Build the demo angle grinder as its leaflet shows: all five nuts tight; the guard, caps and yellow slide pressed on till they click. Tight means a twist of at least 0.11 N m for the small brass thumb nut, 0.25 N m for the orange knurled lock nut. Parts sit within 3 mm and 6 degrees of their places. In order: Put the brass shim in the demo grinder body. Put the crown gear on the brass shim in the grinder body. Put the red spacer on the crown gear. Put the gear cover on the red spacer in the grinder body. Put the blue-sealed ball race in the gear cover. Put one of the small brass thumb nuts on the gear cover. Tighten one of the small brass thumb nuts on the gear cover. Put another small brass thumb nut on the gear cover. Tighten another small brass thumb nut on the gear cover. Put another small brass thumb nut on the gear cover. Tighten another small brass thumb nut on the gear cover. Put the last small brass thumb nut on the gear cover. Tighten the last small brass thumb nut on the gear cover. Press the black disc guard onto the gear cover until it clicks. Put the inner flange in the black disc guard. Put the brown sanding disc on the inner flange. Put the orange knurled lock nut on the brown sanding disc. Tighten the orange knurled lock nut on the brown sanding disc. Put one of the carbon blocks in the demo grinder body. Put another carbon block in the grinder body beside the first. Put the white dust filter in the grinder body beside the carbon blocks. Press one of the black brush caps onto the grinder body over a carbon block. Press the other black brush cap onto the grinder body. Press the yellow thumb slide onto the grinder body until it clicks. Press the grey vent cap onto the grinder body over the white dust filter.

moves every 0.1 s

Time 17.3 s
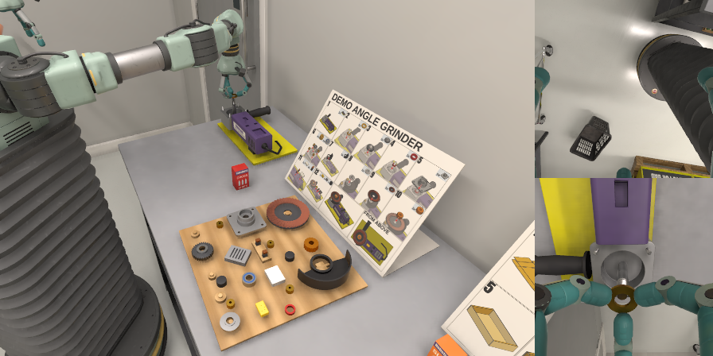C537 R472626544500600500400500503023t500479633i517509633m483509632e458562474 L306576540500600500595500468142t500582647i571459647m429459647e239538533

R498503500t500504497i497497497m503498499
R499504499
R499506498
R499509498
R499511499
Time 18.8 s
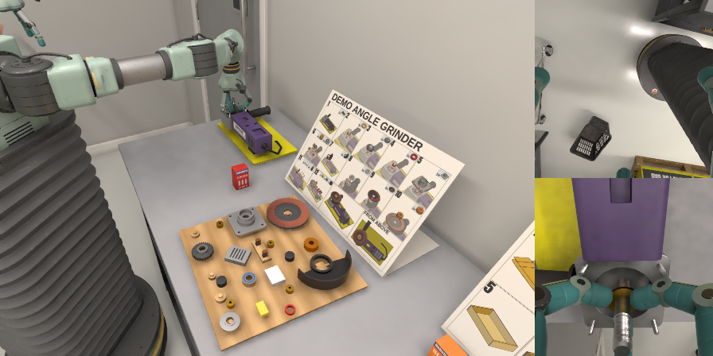C537 R472641544500600500400500503021t500480631i514507630m483509633e458570475 L306577540500600500595500468142t500582647i571459647m429459647e239538533

Rt500497500i504502501m498501500
Rt500497500i504502501m498502500
Ri503502501m497502500
hold
hold
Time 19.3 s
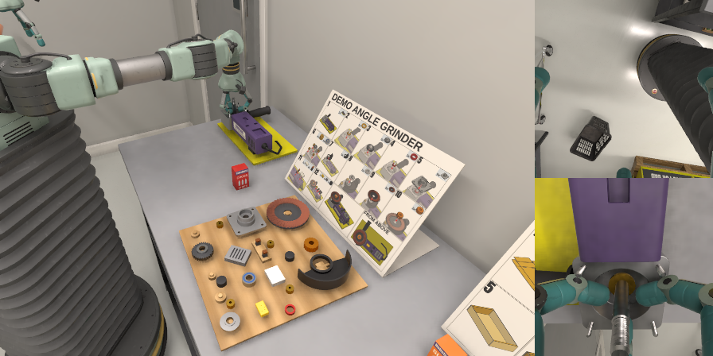C537 R471641544500600500400500503028t500477631i518510632m480511633e457570475 L306576540500600500595500468142t500582647i571459647m429459647e239538533

hold
hold
R499484499
R499470497t500501500m501500500
R499458491
R499457480t500501501
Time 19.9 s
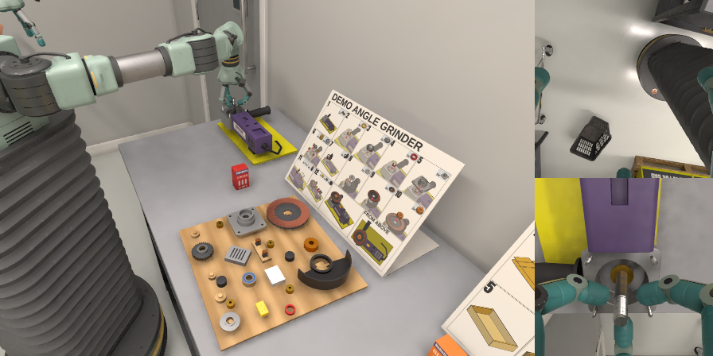C537 R472633543500600500400500503029t500477632i519510632m480511633e459565473 L306577540500600500595500468142t500582647i571459647m429459647e239538533

R500467462t500500501i500501501
R501481446
R500493437
R500497435
R499499435499499501500
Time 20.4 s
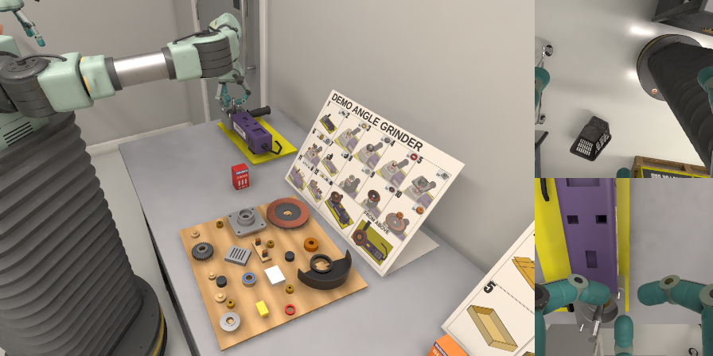C537 R472624520501600501400501503029t500478632i519511633m480511633e470560449 L306576540500600500595500468142t500582647i571459647m429459647e239538533

R498499436
R497500436
R497500436
R497501436
R496502436
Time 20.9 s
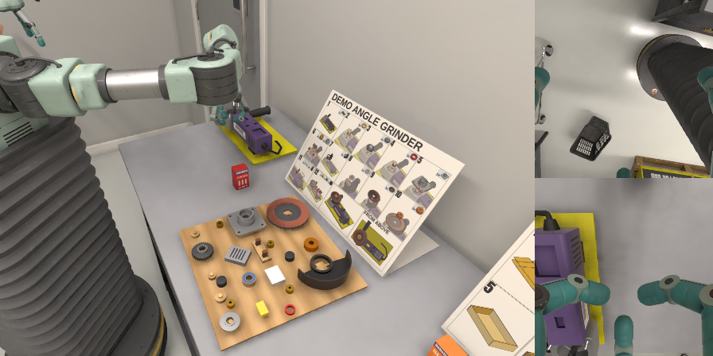C537 R472625490500600500400500502029t500478632i519511633m480511633e475563419 L306576540500600500595500468142t500582647i571459647m429459647e239538533

R496503436
R496503436
R495504436
R495504436e479517440
R494505436
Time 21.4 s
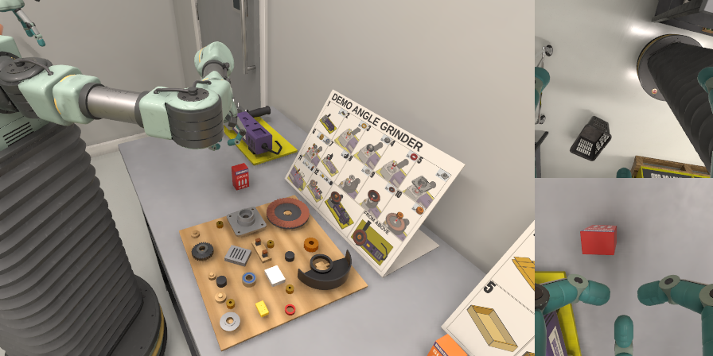C537 R470627463500600500400500502029t500478632i519511633m480511633e469569389 L306576540500600500595500468142t500582647i571459647m429459647e239538533

R494506437
R493507437
R493508437
R493508437e458506448
R493509437e454507451
